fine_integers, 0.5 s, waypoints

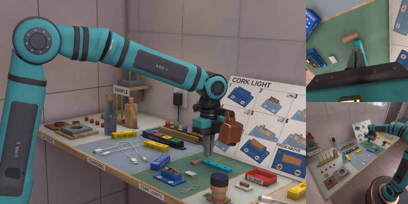R 513 -465 48, 1 0 -100, 87 -49 1, 4. Camera -697 -794 491, 89 39 -22, 40 -91 1
51349,-46468,4821,27089,15815,54,415

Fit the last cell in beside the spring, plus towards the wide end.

43580,-42718,7675,30961,5261,-43,0
